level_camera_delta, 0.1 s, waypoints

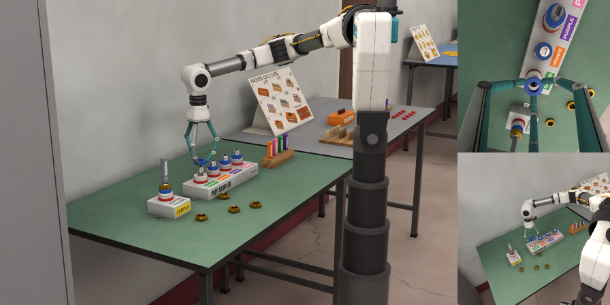R -114 668 2130, 0 100 0, 70 0 -71, 38, tips 0 -26 199, 22 13 199, -21 12 199. Base. Camera 795, 0 29 96, 100 2 0

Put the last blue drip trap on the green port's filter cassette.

R500502500500500500486t500510498i487491496m511492496 B500500500
